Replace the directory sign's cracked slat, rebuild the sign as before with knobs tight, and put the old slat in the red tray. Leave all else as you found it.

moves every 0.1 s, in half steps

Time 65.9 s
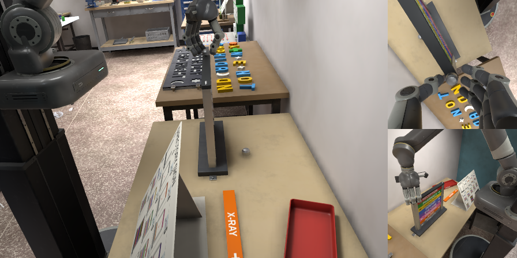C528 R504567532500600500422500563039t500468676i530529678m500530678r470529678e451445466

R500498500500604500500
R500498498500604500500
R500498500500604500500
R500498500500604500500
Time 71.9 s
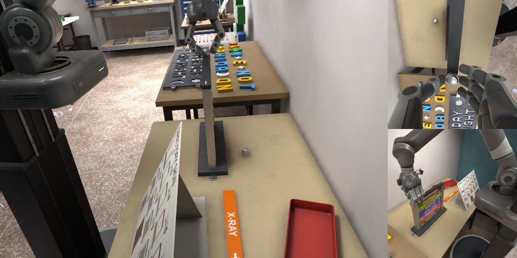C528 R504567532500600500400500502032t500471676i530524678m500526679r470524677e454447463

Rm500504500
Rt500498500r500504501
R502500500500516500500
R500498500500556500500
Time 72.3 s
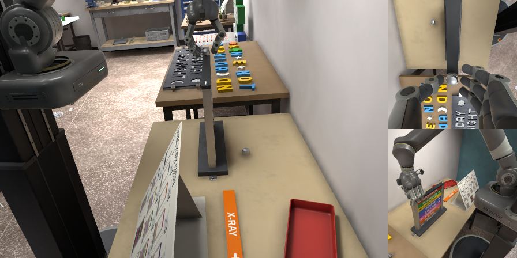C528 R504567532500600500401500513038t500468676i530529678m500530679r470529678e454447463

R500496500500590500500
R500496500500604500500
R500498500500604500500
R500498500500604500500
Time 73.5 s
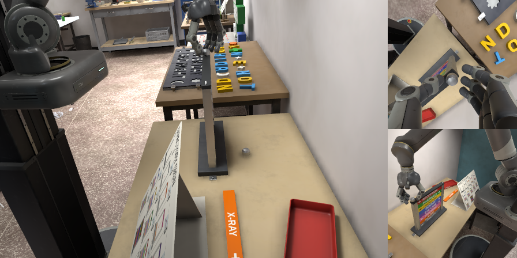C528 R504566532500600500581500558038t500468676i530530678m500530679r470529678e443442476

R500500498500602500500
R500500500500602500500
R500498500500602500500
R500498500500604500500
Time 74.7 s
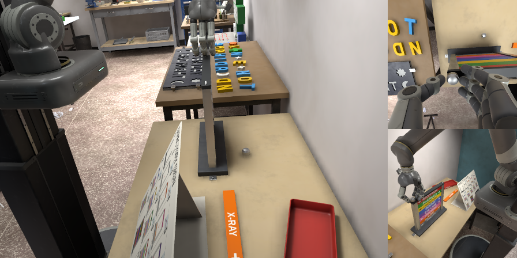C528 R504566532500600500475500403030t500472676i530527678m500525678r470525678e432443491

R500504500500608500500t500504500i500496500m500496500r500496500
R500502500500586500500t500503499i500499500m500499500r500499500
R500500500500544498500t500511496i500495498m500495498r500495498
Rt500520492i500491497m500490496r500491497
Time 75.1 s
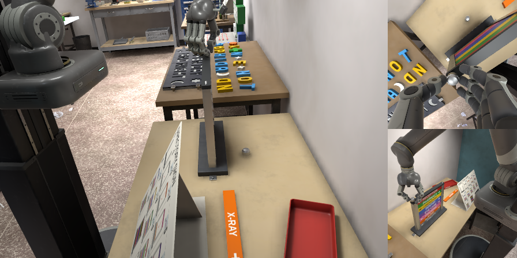C528 R504567532500600500431500428025t500476675i530523677m500525678r470521677e429444496

Rm500489496r500491497
Ri500493498m500487496r500492498
R498498496498478500500t500513496i500498500m500487497r500497500
R496498496500434500500t500510497i500501501m500488497r500500501
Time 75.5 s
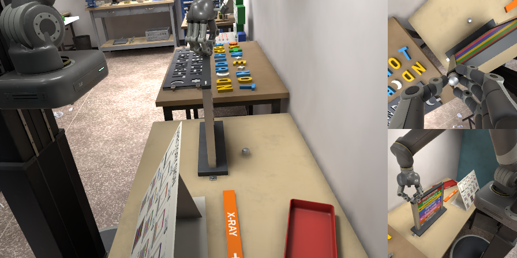C528 R504567533500600500441500419024t500479675i530516675m500526678r470513675e429444496

R498498496500402502500t500509497m500489497r500502501
R498498496500390500500t500508497r500502500
R500500496500388500500t500508497i500502500m500490497r500502500
R500498496500390500500
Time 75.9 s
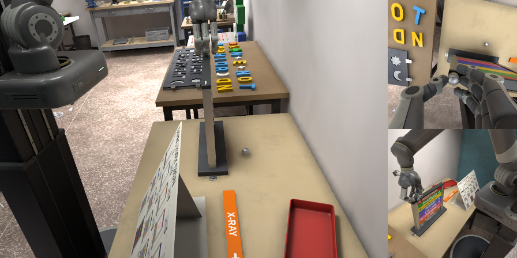C528 R504567533500600500519500402024t500478675i530518676m500525678r470515676e433443490

R502498498500390500500t500507497
R502498498500390500500t500507498r500501501
R502498498500390500500
R502498500502390500500
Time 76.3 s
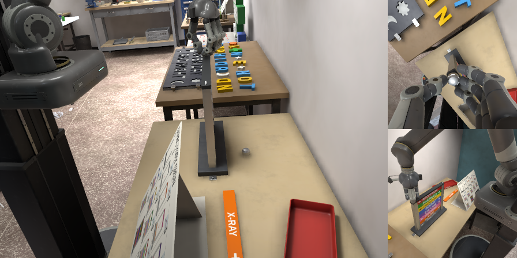C528 R503567532500600499586500449025t500478675i530519676m500525678r470517677e437442485

R504498500502392500500
R504498502500394500500
R502498502500396500500
R502498502500396500500m500491498
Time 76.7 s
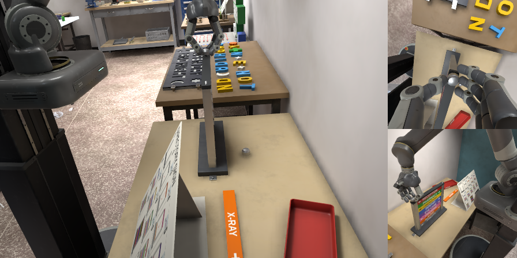C528 R504567532500600500596500526024t500477676i530519676m500525678r470517677e440442480

R502498502500396500500
R502498504500396500500
R502498504500394500500
R502498504500394500500
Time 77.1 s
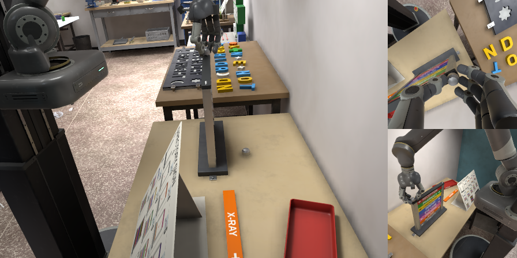C528 R504566532500600500548500587024t500477676i530519676m500524679r470517677e444443475

R500498504500396502500
R500498504500396502500
R500498504502396500500t500509497
R498498504502396500500
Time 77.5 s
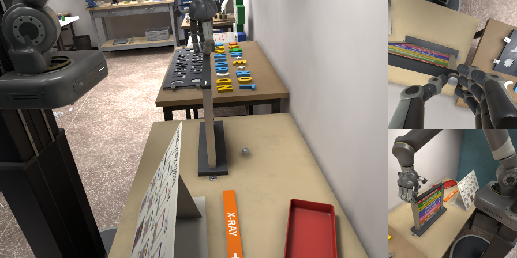C528 R504566532500600500471500596024t500477676i530519676m500524679r470517677e448444471

R498498504500396500500
R498500504500396500500m500491497
R498500504500396500500
R496498502500396500500
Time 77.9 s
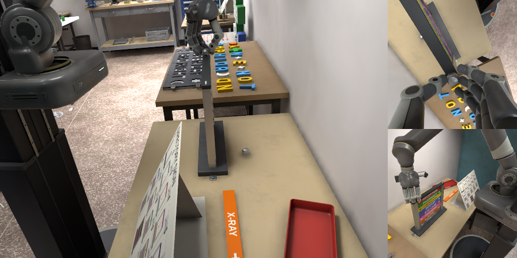C528 R504566532500600500411500546024t500477676i530519676m500524679r470517677e451445466

R496498502500396500500
R496492502500424502500
R496480500500466502500
R498472500
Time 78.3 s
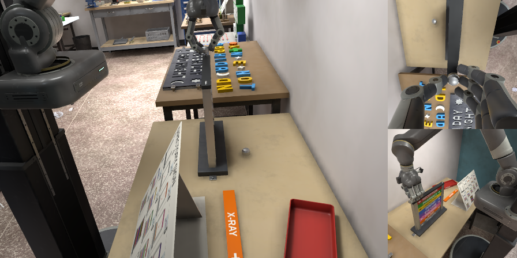C528 R504564532500600500400500503024t500478676i530519676m500525679r470517677e453446463

R500470500
R502480500
R500492500
R500498500
hold
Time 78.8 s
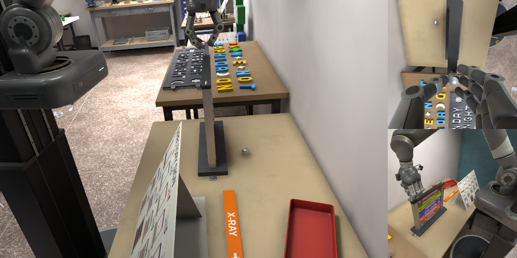C528 R504560532500600500400500503024t500478675i530519676m500525679r470517677e452445462

hold
R516500495500518500500
R539500487500544500500
R555500482500560500500
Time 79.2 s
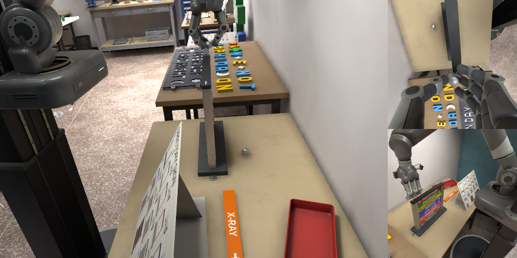C528 R510560531500600500403500525024t500478675i530519676m500525679r470517677e453446462

R559502482500566500500
R555504484500566500500m500489497r500499500
R551508484500566498500
R547514485500566498500
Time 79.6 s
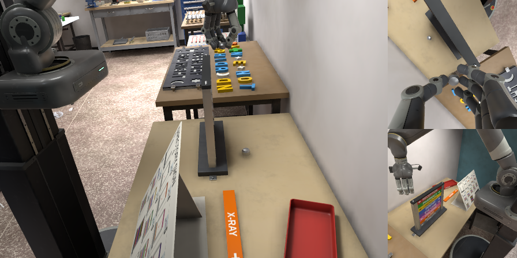C528 R522561527500600500428500570024t500478675i530519676m500525679r470516677e457449465

R543518487500566500500
R537524487500566500500
R531528490500566498500
R525534490500566498500
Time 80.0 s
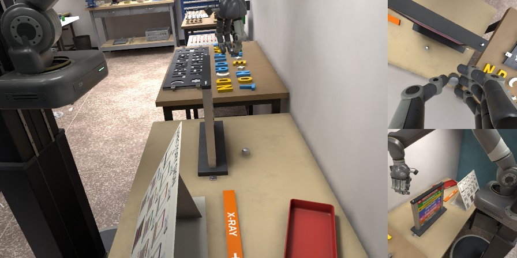C528 R529567524500600500472500596024t500478675i530519676m500525679r470516677e460454468

R524538494500566498500
R520544495500566500500
R514548495500566500500
R508552495500566498500
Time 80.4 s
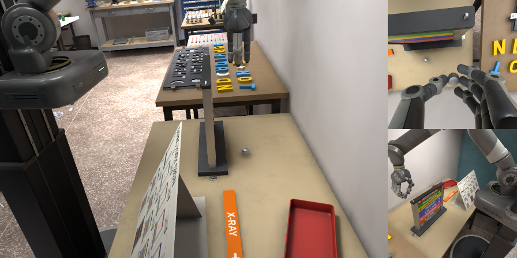C528 R533578523499600499523501597024t500478675i530519676m500525679r470516677e464459473

R504556500502566498500
R500560500502566500500
R500562500500566500500
R500562498500566498500
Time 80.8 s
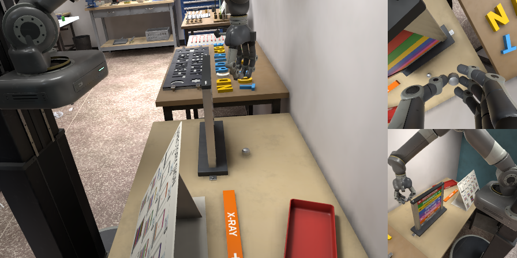C528 R534591523499600500568501573024t500478675i530519676m500525679r470516677e467464478

R500562500500566498500
R498562498500566500500t500507498i500499500m500488496
R500562500500566500500
R500562500500566498500
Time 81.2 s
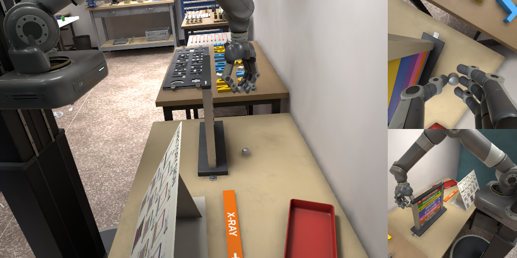C528 R534605523499600500595501530024t500478676i530518676m500525679r470516677e469471485

R500562500500566498500
R498562500502566498500
R498562500502566498500
R500562498500568500500
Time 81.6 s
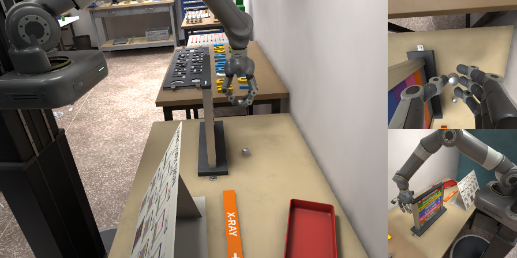C528 R533619523499600500598501479024t500478676i530518676m500525679r470516677e471479492

R500562500500566500500
R500562500500566498500
R500562500500564498500
R500566498500546498500
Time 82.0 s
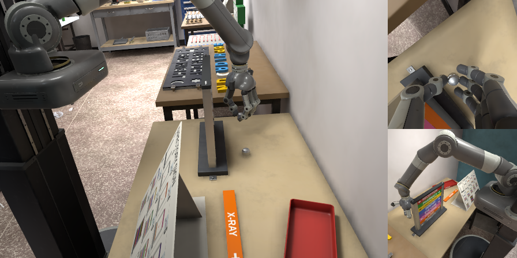C528 R534634523499600500576500435024t500478676i530518676m500525679r470516677e472490498

R500574498500520498500
R500564500
R498544500
R498524500502500500500t500503499m500494499
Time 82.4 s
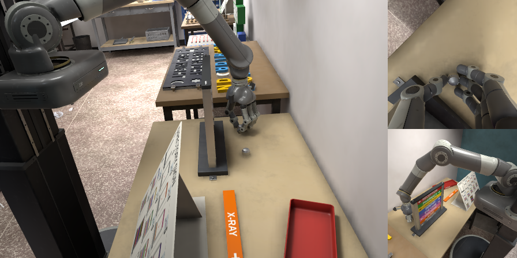C528 R534646523500600500573500432024t500478676i530518676m500525679r470516677e474500501

Rt500499500m500501500
Rt500498500i500502500m500502500r500502500
Rt500497500i500503500m500503500r500504500
Rt500496500i500505500m500504500r500505500
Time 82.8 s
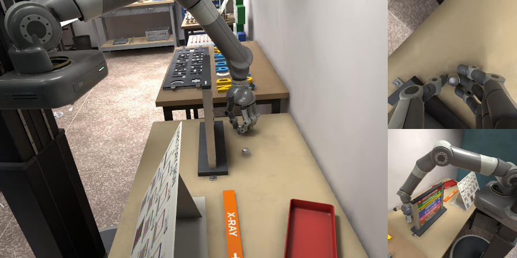C528 R534646523500600500573500432028t500475676i530520676m500527678r470518677e475501500

Rt500492500i500508501m500508500r500511501
Ri500508501m500508500r500510501
Ri500507502m500507500r500508501
Ri500504501m500505500
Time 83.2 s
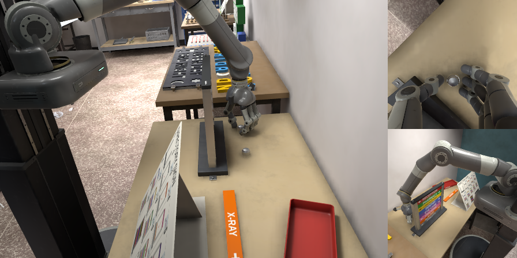C528 R534646523500600500573500432043t500468676i530528678m500534678r470528678e475501500

Rr500502500
Ri500501500
Rm500501500r500501500
Rm500500501
Rm500499500
hold
R500480500m500498500
R500446500t500498500i500502500m500499500r500502500
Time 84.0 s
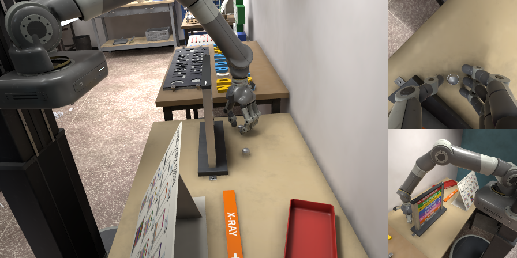C528 R534643523500600500573500432043t500468676i530529678m500534678r470529678e474500500

R500412500500494500500m500498500
R498388500500488500500m500498500
R500376500498482500500
R500372500498480500500
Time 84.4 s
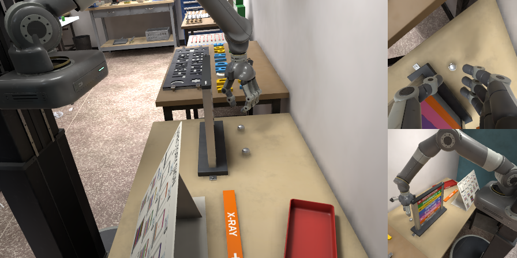C528 R534618523501600500580499439043t500466676i530531678m500532678r470531678e469482497

R498372500498478500500
R498370500498478500500
R500370500498478500500
R500370500498478502500
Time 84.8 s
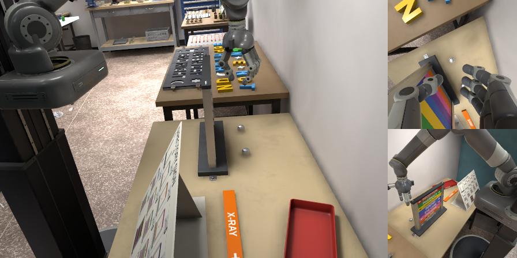C528 R534590523502600500588498453043t500466676i530531678m500532678r470531678e460464492

R498370500498478502500
R494372496498476500500
R479380481498474500500
R457392461498472500500
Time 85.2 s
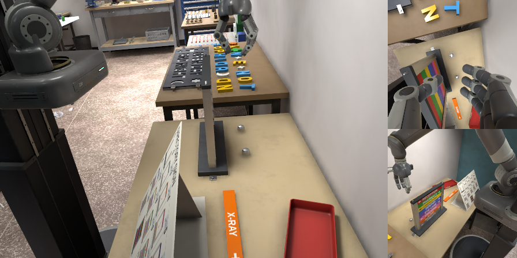C528 R530563520503600500596497471043t500466676i530531678m500532678r470531678e450451484

R434422440498472500500
R414456424498474500500
R406484416498476502500
R406498414498478502500
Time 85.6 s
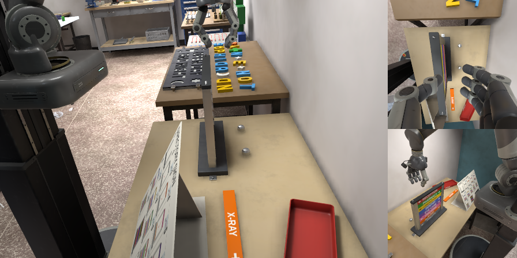C528 R514554506504600500599496488043t500466676i530531678m500532678r470531678e433436471

R423516431498482502500
R451538457498490502500
R479538481498496502500
hold
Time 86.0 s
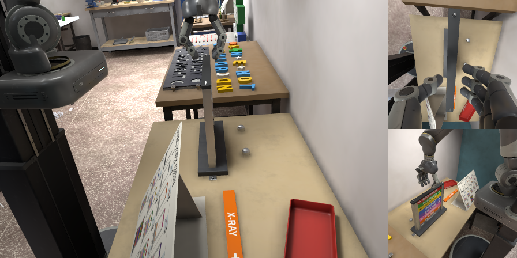C528 R503560496504600500600496496043t500466676i530531678m500532678r470531678e426432466

R498502498
hold
R500500500t500501500m500499500
R502516502t500503499i500499500m500498500r500499500
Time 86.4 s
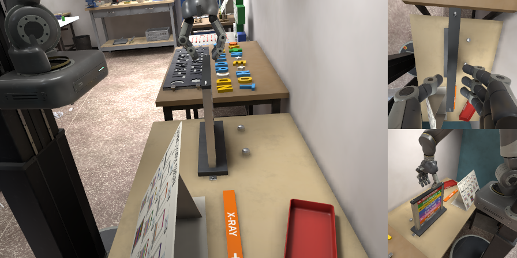C528 R503561496504600500600496496042t500466676i530531678m500532678r470531678e426432466

R500540500t500511497i500495499m500494499r500495499
R500554500t500505499i500498500m500498500r500498500
R498556500t500512497i500493499m500494499r500493499
R498540500t500496502i500501501m500501501r500501501
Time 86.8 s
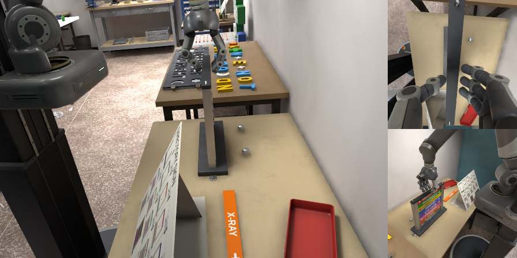C528 R502572496503600499600497496029t500475674i530527677m500527678r470527677e432435469

hold
R500502498t500492503
Rt500499501i500499500m500499500r500499500
Rt500505500i500495500m500494500r500495500
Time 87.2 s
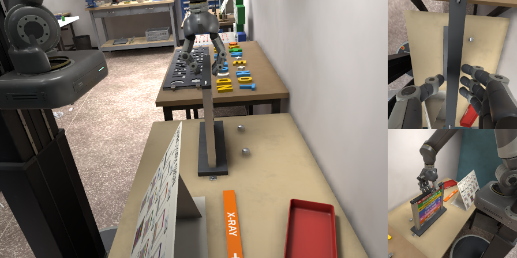C528 R502573495504600500600496496036t500469676i530528678m500528678r470528678e433436469

hold
Rt500506500i500495500m500494500r500495500
Rt500504499i500498499m500498499r500498499
Rt500513495i500494498m500493497r500494498
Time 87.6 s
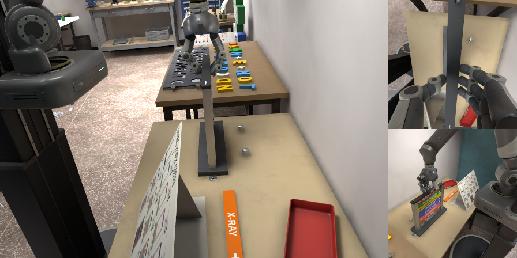C528 R502573495504600500600496496026t500475676i530524678m500523678r470524678e433436469

Rt500523490i500489496m500488495r500489496
R500492500t500525489i500488496m500487495r500488496
R500480500t500525489i500486495m500485495r500486495
R500474500t500525489i500485495r500485495
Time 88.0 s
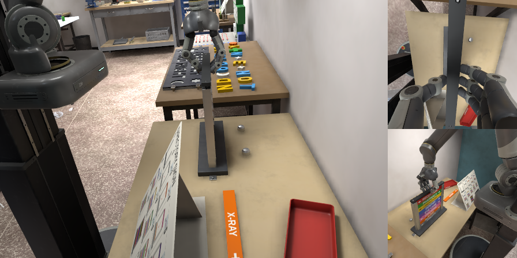C528 R502570495504600500600496496022t500477675i530523677m500523678r470523677e432435469

R500472500
R500468500
R500464500
R500472500
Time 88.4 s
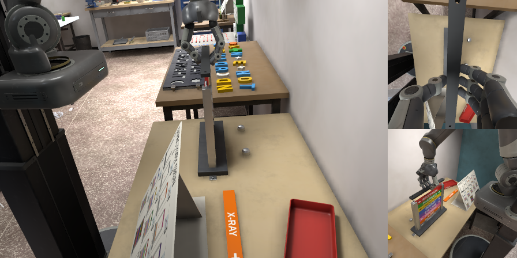C528 R502563496504600500600496496022t500477675i530522677m500522678r470522677e428433467

hold
hold
hold
R506500500t500524490i500486496r500486496
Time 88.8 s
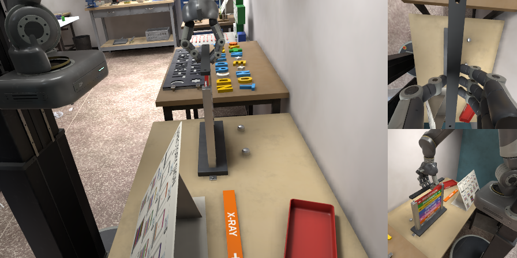C528 R503563496504600500600496496022t500477675i530522677m500522678r470522677e428433467

R536498505
R573502511
R599514517e570540531
R608532519t500523491i500487496m500486496r500487496e583554534
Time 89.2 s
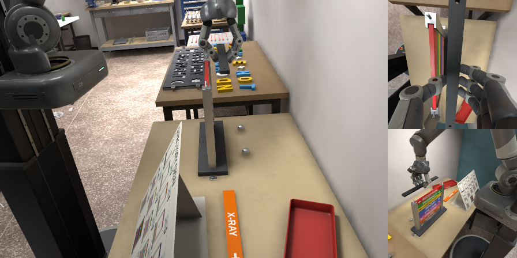C528 R520565498503600499600497497022t500477675i530522678m500522678r470522678e438438471

R593560516e584560530
R571588509t500521491i500488496m500487496r500488496e578562527
R540606505e566560523
R516616501t500520492i500489496m500488496r500489496e553556518
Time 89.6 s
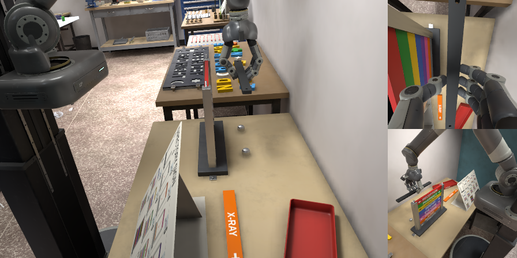C528 R533585500502600499600498496022t500477675i530522678m500522678r470522678e456452477

R502620500t500519492e549556517
R498620500m500489496e547558517
R498620500t500518493i500490497r500490497e547564517
R498620500502502498500e547570515
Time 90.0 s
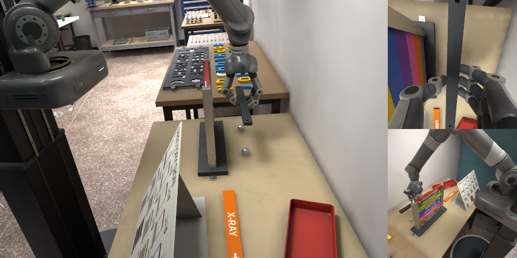C528 R533612501503600499600497496022t500477675i530522678m500522678r470522678e467467481

R498620500e545576515
R498616498
R498602498
R498582500
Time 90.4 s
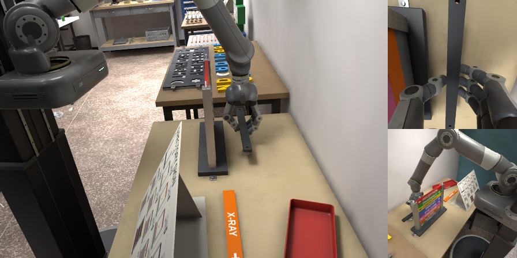C528 R533636500503600500600497496022t500477675i530522678m500522678r470522678e477484484

R498556500
R498532500t500514495i500492497m500492497r500492497
R498514500t500505498i500497499m500497499r500497499
Rt500499500i500501500m500501500r500501500
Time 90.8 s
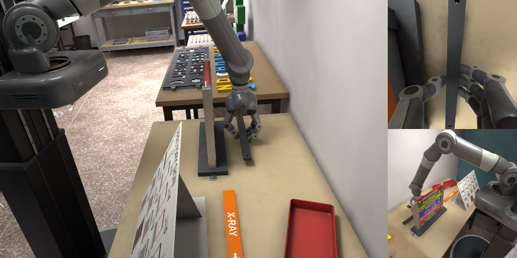C528 R533643501503600500600497496023t500476675i530523678m500523678r470523678e479491485

Rt500498500i500502500m500502500r500502500
Rt500497500i500504500m500504500r500504500
Rt500496500i500504500m500504500r500504500
Rt500493500i500506500m500506500r500506500
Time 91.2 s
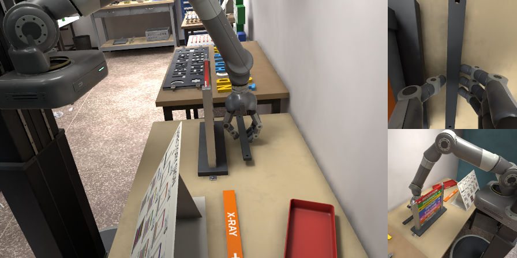C528 R533643501504600500600496496031t500472675i530527678m500527678r470527678e479491485

hold
hold
hold
hold
hold
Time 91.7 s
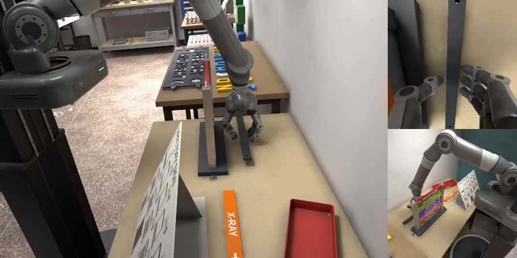C528 R533643501504600500600496496040t500467675i530530678m500530678r470530678e479491485

R500468498
R500432498t500503500i500496500m500496500r500496500
R500402500500500498500t500504500m500495500
R498386500i500496500r500496500
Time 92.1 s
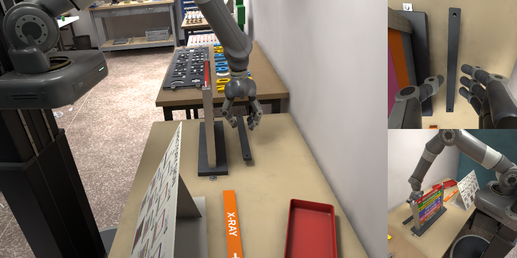C528 R533627501505600500600495496034t500470675i530527678m500527678r470527678e475480484

R500378500t500504500i500497500m500497500r500496500
R500376498500500500500t500502500i500499500r500499500
R500376498500498498500t500512496i500493498m500493498r500494498
R500374500t500503500i500498500m500498500r500498500
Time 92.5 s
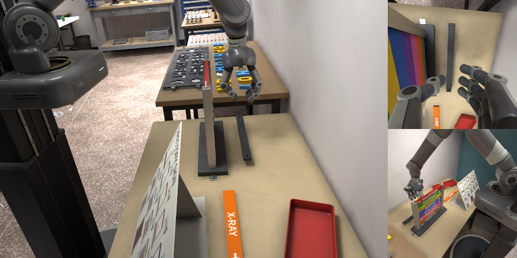C528 R533599500507600501600493496024t500476674i530523677m500523677r470524677e464461480

R500374500498500500500t500513496i500493498m500493498r500493498
R500374500498500500500t500500501i500500501m500500501r500500501
R494376498500500498500t500495502i500502501m500503501r500502501
R482382495500500498500
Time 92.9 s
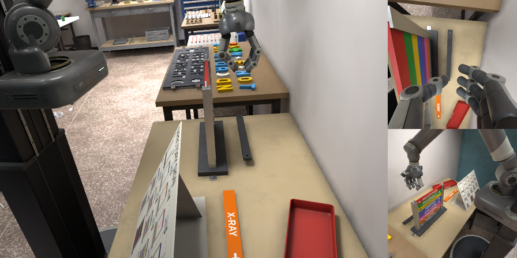C528 R532575501509600501600491496019t500479674i530522677m500521677r470522677e450447476

R443416490t500494502
R405454485498500500500
R386492482498500498500
R386522482500500498500
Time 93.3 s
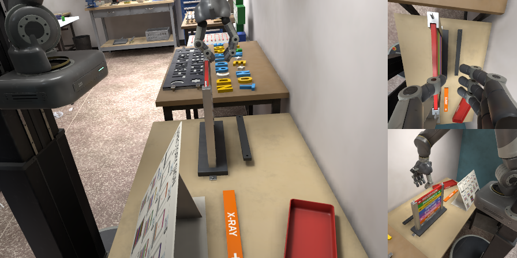C528 R511564497511599500599489497028t500473676i530524678m500524678r470524678e433435470

R421550487
R457564493t500504500i500497500m500496500r500497500
R484560497t500508498i500496499m500496499r500496499
R496544500t500503500i500497500m500497500r500497500
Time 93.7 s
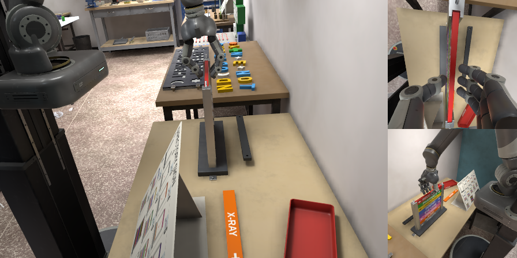C528 R503577496511599500599489497021t500477675i530521678m500521678r470521678e431435470

R498522498t500504500i500496500m500495500r500496500
R498508498t500503501i500496501r500496501
R500500500i500496500m500495500r500496500
Rt500504500i500495500m500495500r500495500
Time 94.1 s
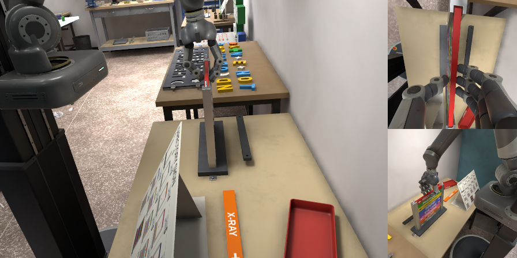C528 R502579495511599500599489497014t500480676i530517678m500517678r470517678e434436471

Ri500498500m500499500r500498500
Rt500511496i500494498m500495498r500494498
Rt500522489i500488495m500489495r500489495
R500494500t500531483i500483493m500483493r500483493
